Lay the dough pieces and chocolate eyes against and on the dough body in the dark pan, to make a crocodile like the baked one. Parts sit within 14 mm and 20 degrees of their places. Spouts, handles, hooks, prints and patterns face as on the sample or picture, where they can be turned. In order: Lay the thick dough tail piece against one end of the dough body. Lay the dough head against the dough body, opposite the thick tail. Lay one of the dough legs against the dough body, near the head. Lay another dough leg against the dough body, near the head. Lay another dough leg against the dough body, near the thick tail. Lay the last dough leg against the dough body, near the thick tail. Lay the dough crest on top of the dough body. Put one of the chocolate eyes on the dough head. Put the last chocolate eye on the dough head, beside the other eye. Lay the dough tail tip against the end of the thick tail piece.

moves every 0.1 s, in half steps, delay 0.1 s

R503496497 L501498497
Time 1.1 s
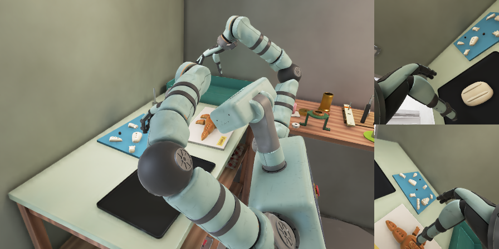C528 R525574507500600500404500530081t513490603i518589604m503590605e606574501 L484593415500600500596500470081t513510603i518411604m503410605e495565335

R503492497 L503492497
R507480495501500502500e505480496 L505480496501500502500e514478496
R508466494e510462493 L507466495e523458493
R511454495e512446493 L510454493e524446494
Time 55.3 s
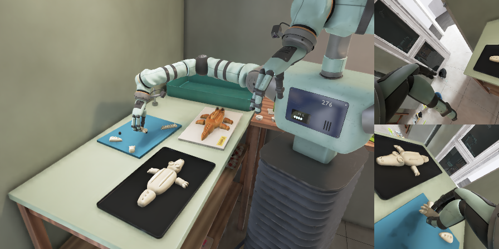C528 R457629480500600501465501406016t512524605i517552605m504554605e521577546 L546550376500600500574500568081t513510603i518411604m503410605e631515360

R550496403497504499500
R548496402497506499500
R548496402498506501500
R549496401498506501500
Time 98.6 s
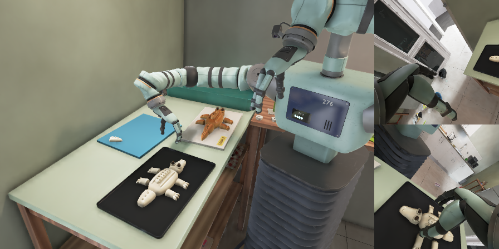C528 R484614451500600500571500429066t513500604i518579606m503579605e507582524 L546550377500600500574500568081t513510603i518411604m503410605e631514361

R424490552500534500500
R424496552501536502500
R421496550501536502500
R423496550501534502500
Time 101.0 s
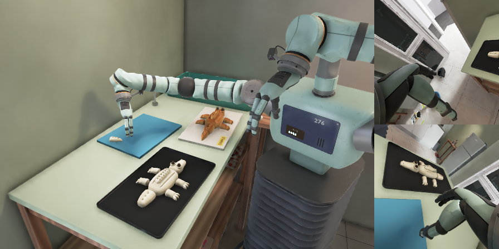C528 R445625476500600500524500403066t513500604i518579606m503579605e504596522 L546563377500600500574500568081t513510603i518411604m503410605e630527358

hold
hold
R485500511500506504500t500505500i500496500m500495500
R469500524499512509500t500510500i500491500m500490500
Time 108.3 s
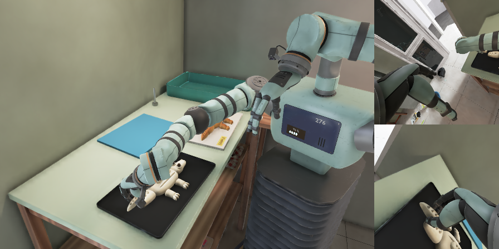C528 R465639392509598517412500547017t514523605i518553605m504553605e511597443 L546563376500600500574500568081t513510603i518411604m503410605e630527358

R503496503500502500500
hold
hold
hold
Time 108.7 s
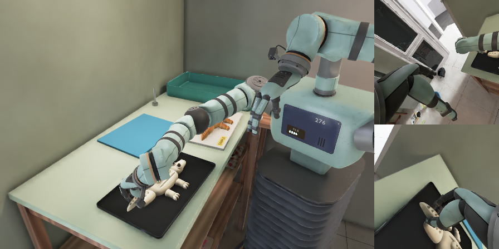C528 R465639392509598517412500548017t514523605i518553605m504553605e512597443 L546563376500600500574500568081t513510603i518411604m503410605e630527358

hold
hold
R503496507
hold
hold
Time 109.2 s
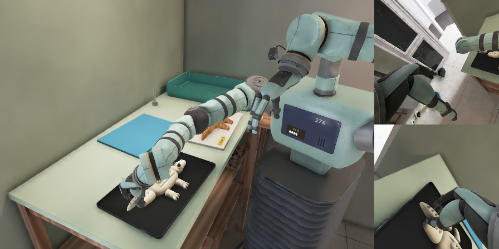C528 R464639393509598517412500548017t514523605i518553605m504553605e511597443 L546563376500600500574500568081t513510603i518411604m503410605e630527358

hold
R504512505t500506498
R504526505
R503528503
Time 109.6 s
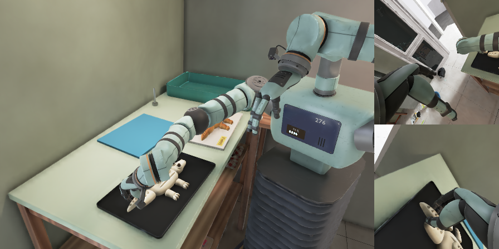C528 R465641393509598517412500548017t513523604i518553605m504553605e511598444 L546563376500600500574500568081t513510603i518411604m503410605e630527358

R503524503
R503518503
R503510503
hold
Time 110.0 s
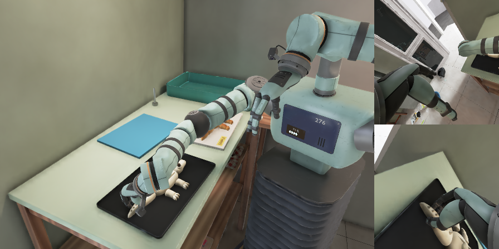C528 R464647393509598517412500548017t513523604i518553605m504553605e512600443 L546563376500600500574500568081t513510603i518411604m503410605e630527358

R503498503
hold
hold
Rt500504499i500497499
Rt500501500i500499500m500499500
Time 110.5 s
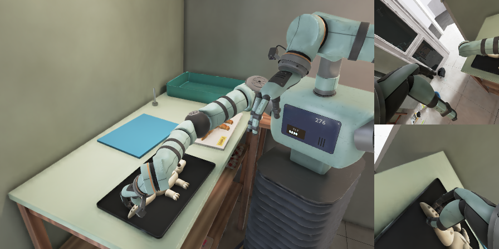C528 R464647393509598517412500548017t513523604i518552605m504553605e512601443 L546563376500600500574500568081t513510603i518411604m503410605e630527358

Rt500499500i500501500m500501500
Rt500499500i500502500m500502500
Rt500498500i500502500m500503500
Rt500498500i500503500m500503500
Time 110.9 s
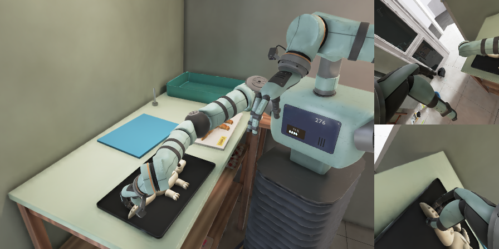C528 R464647393509598517412500548020t513521604i518554606m503554605e512601443 L546563376500600500574500568081t513510603i518411604m503410605e630527358

Rt500494500i500507500m500506500
Ri500507500m500506500
Rt500497500
hold
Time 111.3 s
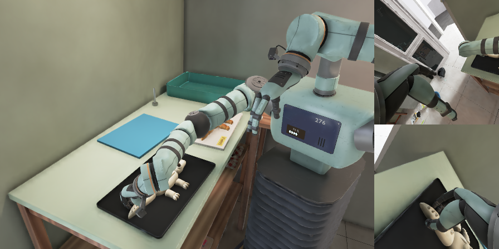C528 R464647393509598517412500548032t512516604i518560606m503561605e512601443 L546563376500600500574500568081t513510603i518411604m503410605e630527358

R506494504
R503480503
R503464503
R504444505
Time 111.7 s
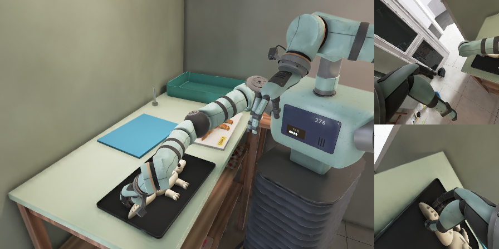C528 R464645393509598517412500548033t512516604i518562606m503562605e512599443 L546563376500600500574500568081t513510603i518411604m503410605e630527358

R507426510
R516414523494494502500e466464543
R525414539491488504500e449442576
R536428559491486504500e449426595
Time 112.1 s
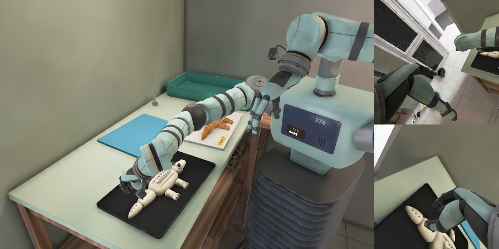C528 R466629395507599514410500545033t512516604i518562606m503562605e504590454 L546563376500600500574500568081t513510603i518411604m503410605e630526358

R547446576491484504500e458422607
R551464585490484502500e471428612
R552474587489484500500e486434610
R553482584491484499500e495454602
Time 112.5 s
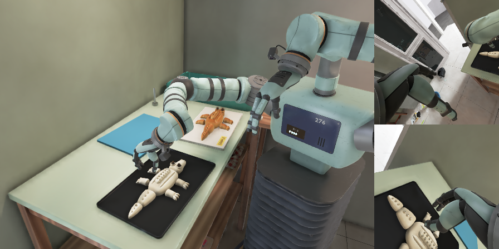C528 R476619411501600506406499533033t512516604i518562606m503562605e497573479 L546563377500600500574500568081t513510603i518411604m503410605e630527358

R548484578491486499500e501474591
R539486562494490500500
R530490546497494499500
R516494523
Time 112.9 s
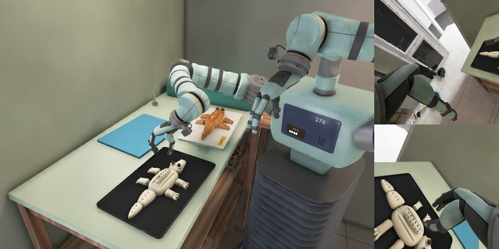C528 R484616425499600500403499524033t512516604i518562606m503562605e498569494 L546563377500600500574500568081t513510603i518411604m503410605e630527358

hold
hold
hold
hold
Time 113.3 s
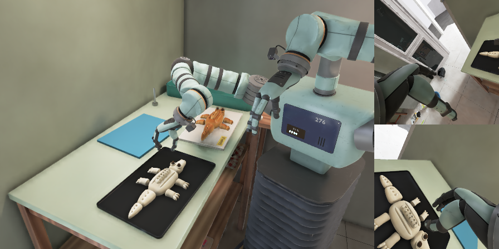C528 R486616428500600500403500523033t512516604i518562606m503562605e498568497 L546563376500600500574500568081t513510603i518411604m503410605e630527358

R503496503
hold
hold
hold
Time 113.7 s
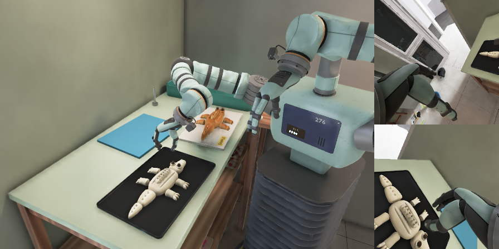C528 R486616429500600500403500523033t512516604i518562606m503562605e498568497 L546563377500600500574500568081t513510603i518411604m503410605e630527358

hold
hold
hold
hold
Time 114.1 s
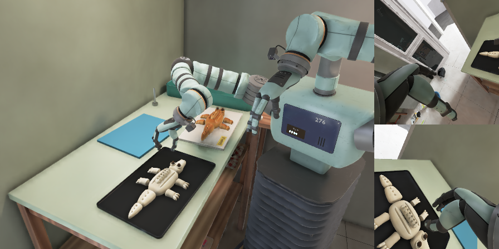C528 R486616429500600500403500523033t512516604i518562606m503562605e498568497 L546563376500600500574500568081t513510603i518411604m503410605e630527358

hold
hold
hold
hold
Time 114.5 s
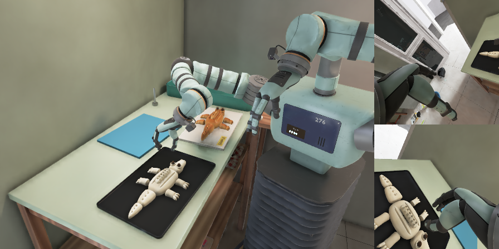C528 R486616429500600500403500523033t512516604i518562606m503562605e498568497 L546563377500600500574500568081t513510603i518411604m503410605e630527358

done
